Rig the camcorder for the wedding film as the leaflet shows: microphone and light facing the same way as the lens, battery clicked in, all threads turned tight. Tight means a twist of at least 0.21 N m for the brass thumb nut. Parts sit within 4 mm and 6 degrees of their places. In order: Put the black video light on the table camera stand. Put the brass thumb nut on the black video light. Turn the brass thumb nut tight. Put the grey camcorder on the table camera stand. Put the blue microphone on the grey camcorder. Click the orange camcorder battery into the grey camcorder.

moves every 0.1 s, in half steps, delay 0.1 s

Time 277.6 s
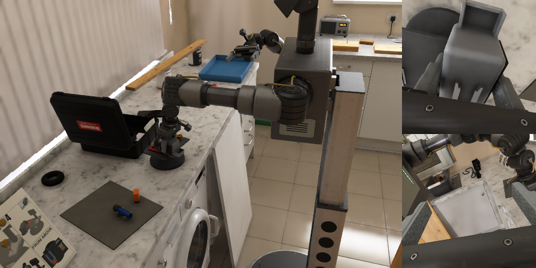C530 R533643650457507410411517543110e617676709 L448726601485598510446500416057e470630541

L488500507
L490500507
L490500506
L490500506
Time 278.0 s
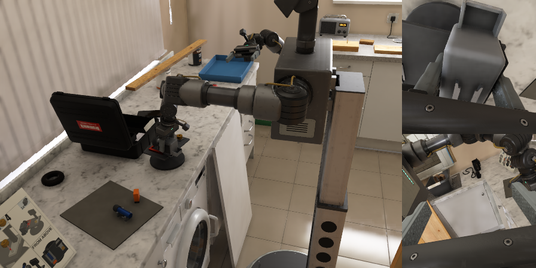C530 R533643650457507410411517543110e617676709 L446726603485598510446500416057e471631543

L488500507
L490500507
L490500506
L490500506
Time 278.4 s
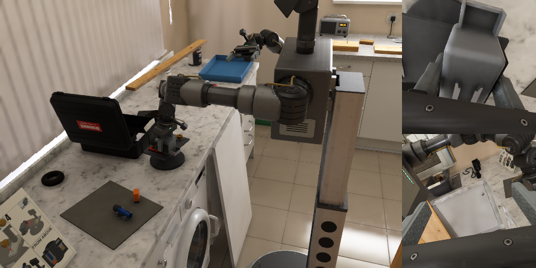C530 R533643650457507410411517543110e617676709 L444726604485598509446500416057e472631545

L488500505
L488500507
L488500507
L490500507
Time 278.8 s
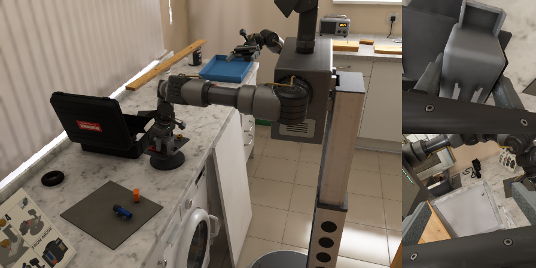C530 R533643650457507410411517543110e617676709 L442726605485598510446500416057e473632547

L490500506
L490500506
L488500507
L488500507
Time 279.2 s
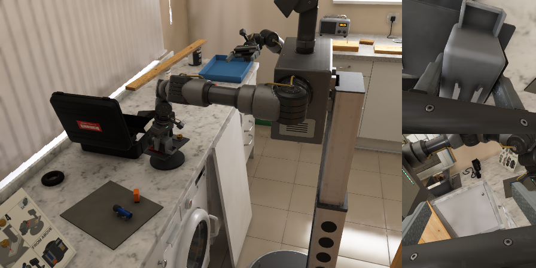C530 R533643650457507410411517543110e617676709 L440726606485598510446500416057e474633549

L490500506
L490500506
L490500506
L488500507
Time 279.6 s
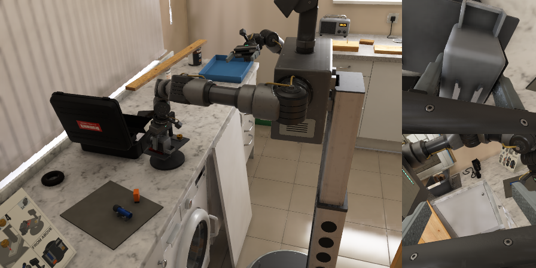C530 R533643650457507410411517543110e617676709 L438726608485598510446500416057e475633551

L488500507
L488500507
hold
L495500503
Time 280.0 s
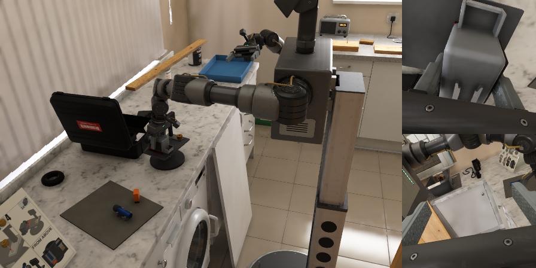C530 R533643650457507410411517543110e617676709 L436726609485598510446500416057e477635554

hold
hold
hold
L498502501502500501516
hold
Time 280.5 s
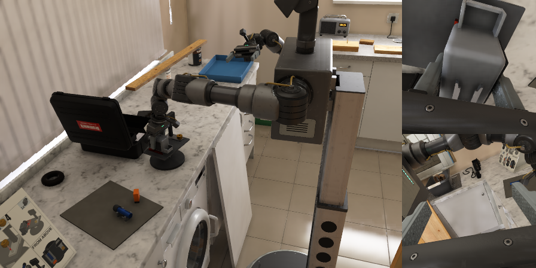C530 R533643650457507410411517543110e617676709 L436726609485598510446500416057e477635554

hold
L498502499
hold
hold
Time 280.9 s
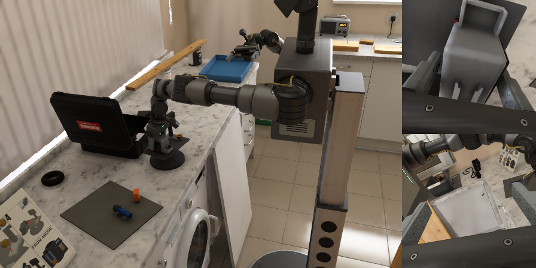C530 R533644650457507410411517543110e617676709 L435726609485598510446500416073e477635553

L502488499
L505468497
L507438496
L510410493e488430476
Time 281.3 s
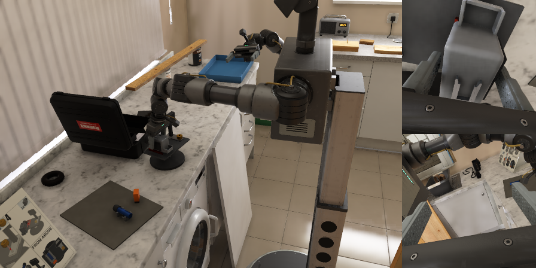C530 R533643650457507410411517543110e617676709 L436722609484598510446500416073e475630551

L508412473499508502469e480424453
L500438440498524506500e469434419
L494474417497542512500
L487492413496554515500
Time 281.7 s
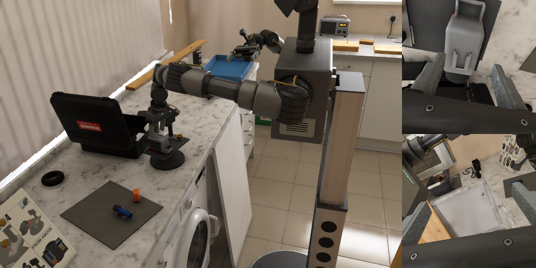C530 R533644650457507410411517543110e617676709 L437707601482598512437498422047e470617537

L487506420495560517500
L489510430495560519500
L491512437492562521500e489484428
L492510442492560521500
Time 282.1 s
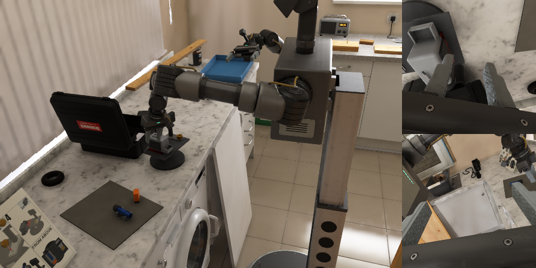C530 R533643650457507410411517543110e617676709 L434708585475595517412485455042e466613519

L492510442490560522500e492500431
L489512443489558524500e493510429
L489514445489558526500e495516428
L489514445487558525500e497520429
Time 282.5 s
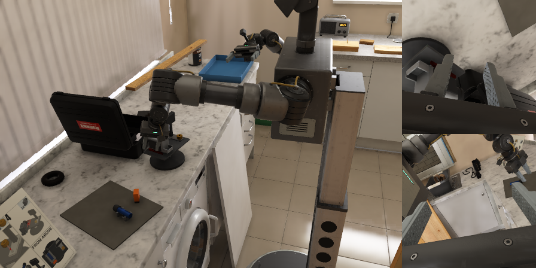C530 R533643650457507410411517543110e617676709 L432710574468592522405468497042e465614505

L490514447487558525500e501516432
L489512451486556527500e503522430
L489514451484556529500e506528429
L489514449481556530500e509536426
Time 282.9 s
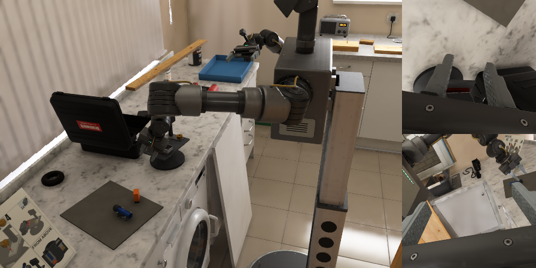C530 R533644650457507410411517543110e617676709 L430713563461588528420452538042e465618490

L489516449481556530500e511530430
L490516447481554530500e517530426
L489516449481552532500e518534428
L489518449478552533500e523540427
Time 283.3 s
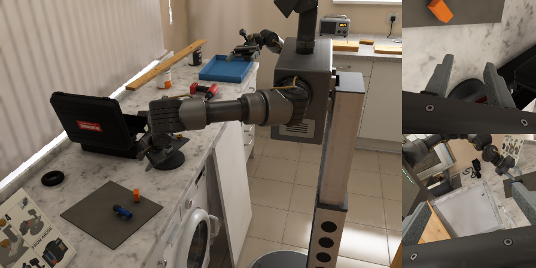C530 R533643650457507410411517543110e617676709 L428716552454583533453446570042e468625475

L487518449478552533500e526538428
L486518448478550533500e528534431
L486520446476550535500e532536436
L486522446473550536500e533538441
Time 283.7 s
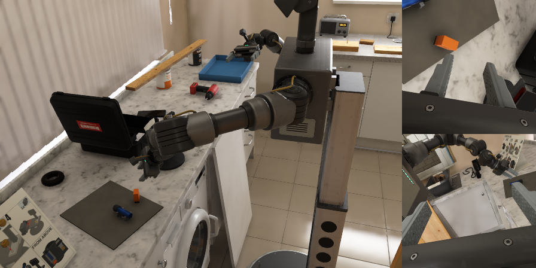C530 R533643650457507410411517543110e617676709 L425720542448577538495453588042e474632461

L484524446473548538500e535538441
L483526441475546539500e536536448
L483530441475544537500e533534455
L479534442473542536500e531538463
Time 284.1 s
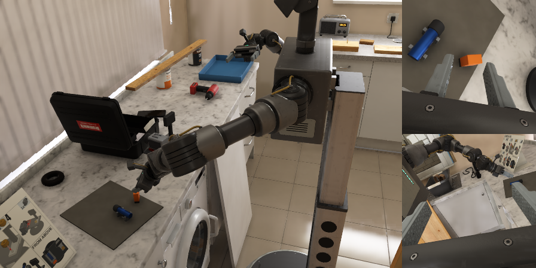C530 R533643650457507410411517543110e617676709 L422725530442570542535475590042e481640451

L478538446476536533500e527538472
L476542452480526526500e516532486
L476540468489516516500
L479536486
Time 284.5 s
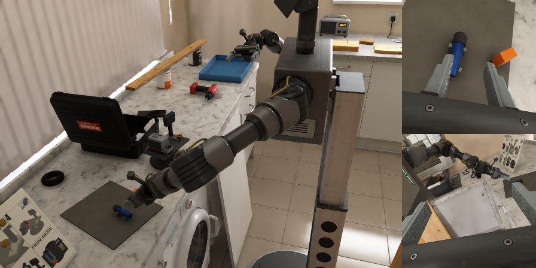C530 R533643650457507410411517543110e617677709 L417733519438565545558498582042e484646448

L486526498499502502500
L493512502
hold
hold
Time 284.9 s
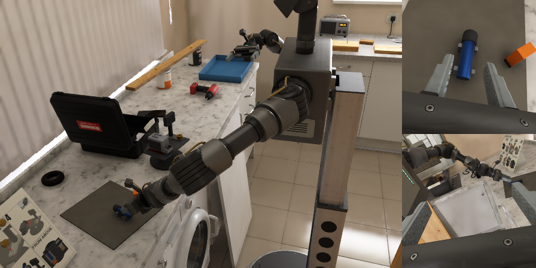C530 R533643650457507410411517543110e617677709 L414738519438564546560500580042e483649449

hold
hold
L490514507
L477530514498500499500
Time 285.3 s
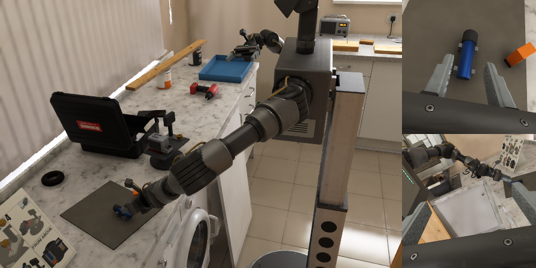C530 R533643650457507410411517543110e617677709 L414738518438564546559500580042e483649450

L474542520
L474542518
L479536515
L487524511500500500470
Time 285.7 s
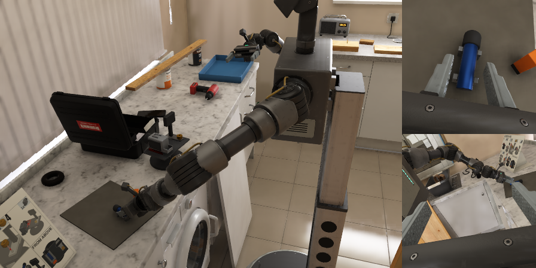C530 R533644650457507410411517543110e617677709 L409746522439565546560500580042e479656458

L494512507
hold
L500500500
hold
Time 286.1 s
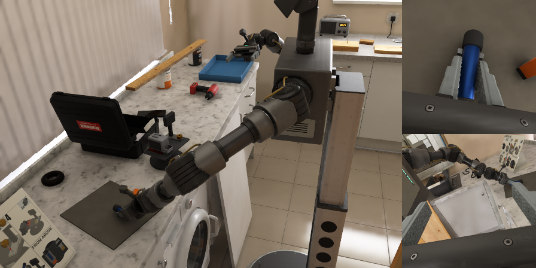C530 R533643650457507410411517543110e617677709 L407748523439564546560500580021e479657460

hold
L500496500
L500480500
L500458500
L501432504
L507412512
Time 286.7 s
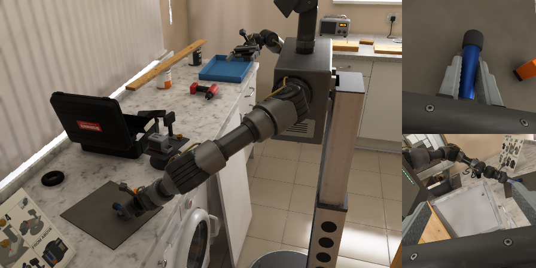C530 R533643650457507410411517543110e617677709 L408743523439565545560500580021e479652457

L519402536500498500500e497438482
L529402560e490442497
L537412581500498500500e484452514
L544426594500498500500e477462529
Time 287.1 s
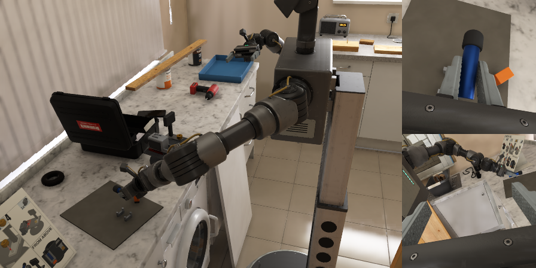C530 R533643650457507410411517543110e617677709 L412723532438564545559500581021e478640455

L546440602500498500500
L549448607500498500500
L551456608500496500500
L551462608e461478593
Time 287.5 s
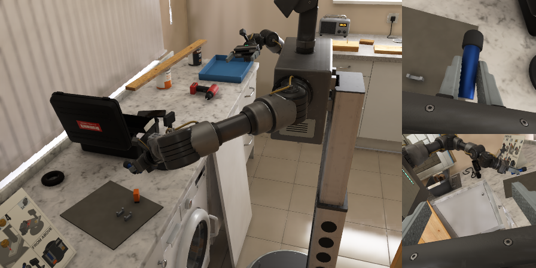C530 R533643650457507410411517543110e617677709 L422711553437564544557500582021e471636467

L550466612500498500500e461476608
L550472612500498500500e466478619
L551476614500496500500
L546484609
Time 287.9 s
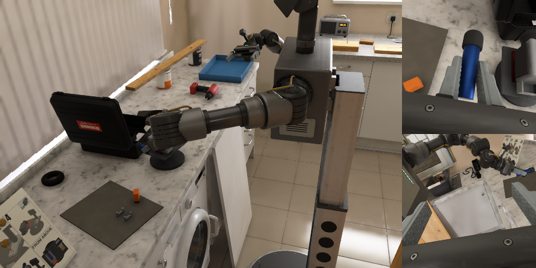C530 R533644650457507410411517543110e617677709 L432705576436564543556500583021e464632491

L542490601
L537498589500498500500
L529504575
L520510562e508508575
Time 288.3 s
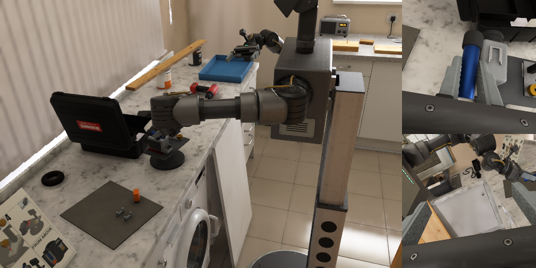C530 R533643650457507410411517543110e617676709 L440703597435564542554500584021e464633514

L508516544e507508550
L502518530
L501512513
hold
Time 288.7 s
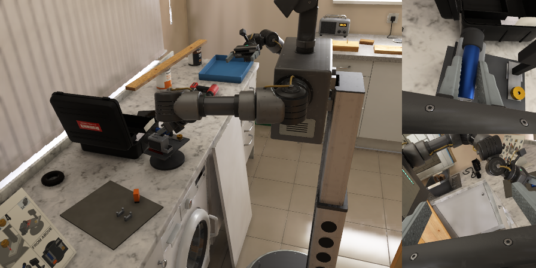C530 R533644650457507410411517543110e617677709 L442706605435564541554500584021e465634522

hold
hold
L500500500
hold
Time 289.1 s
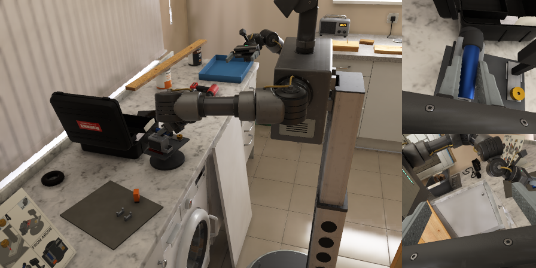C530 R533643650457507410411517543110e617677709 L442706605435564541554500584021e465635522

L499502502
L498506501
L498508501
L498510501
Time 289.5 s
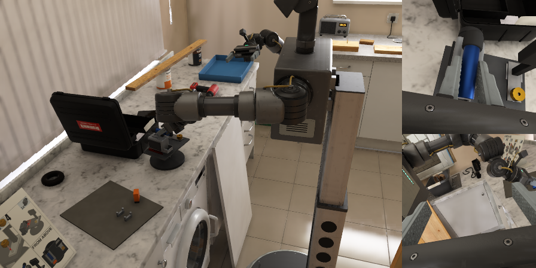C530 R533643650457507410411517543110e617677709 L442708606435564541554500584021e465635522

L497508503
L495508503501500498500
L495506503
L493506504
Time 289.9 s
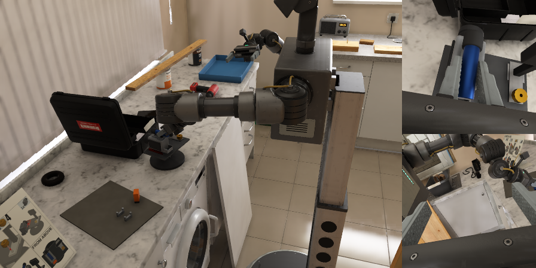C530 R533643650457507410411517543110e617677709 L441710606436565541554499584021e465636522

L491504504
L491504504
L490504506
L490504507
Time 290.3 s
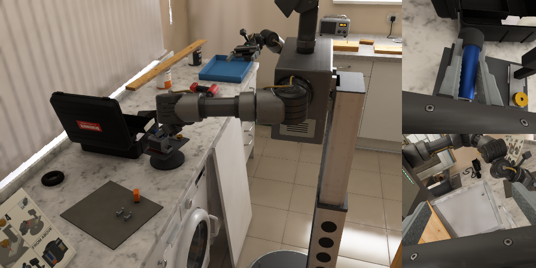C530 R533643650457507410411517543110e617677709 L439710607436564541554500584021e465637522

L490504507
L490504506
L490504506
L488504507
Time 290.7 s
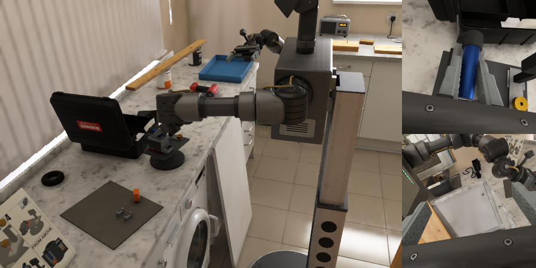C530 R533643650457507410411517543110e617677709 L437710609436564541554500584021e465637523

L488504507
L490504506
L490504506
L488504505
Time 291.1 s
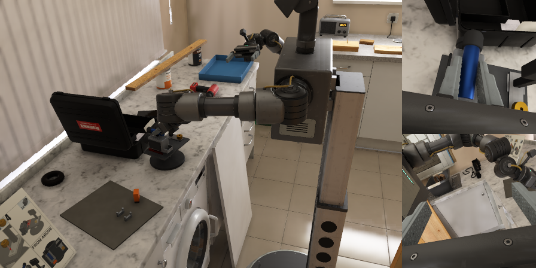C530 R533643650457507410411517543110e617677709 L435709610436564542554499584021e465637524

L488504505
L490504506
L493504504
L500500500
